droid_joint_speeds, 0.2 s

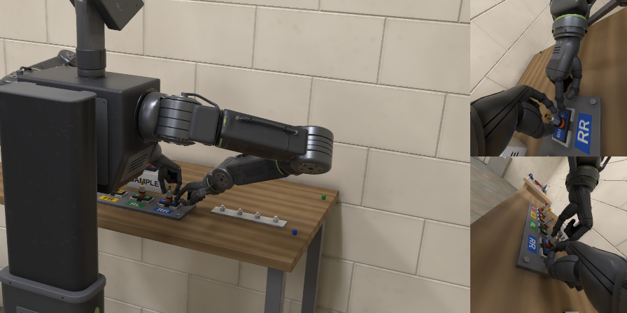R joints 70 64 -111 127 40 -17 21, 367 -108 877, 9 21 -97, 41 88 22, 0, tips 28 65 79, 24 92 102, 5 34 54, -8 32 49, -19 31 46. L joints 94 20 -122 126 32 -55 89, 379 -34 916, 0 0 -100, -74 67 0, 4, tips 4 -28 105, 22 -52 105, 6 -38 58, -9 -35 52, -18 -34 48. Torso joints 763. Base. Camera -1072 -769 1567, 89 33 -31, 36 -93 5

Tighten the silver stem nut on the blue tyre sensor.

[0.00, 0.00, 0.00, 0.00, 0.00, 0.00, 0.00, 1.00, 0.000, 0.000, 0.000, 0.000, 0.000, 0.000, 0.000, 0.000, 0.000, 0.000, 0.000, 0.000, 0.000, 0.000, 0.000, 0.00, 0.00, 0.00, 0.00, 0.00, 0.00, 0.00, 0.88, 0.030, 0.001, -0.003, -0.029, 0.002, -0.003, 0.000, 0.000, 0.000, 0.000, 0.000, 0.000, 0.000, 0.000, 0.000, 0.000, 0.000, 0.000, 0.00]
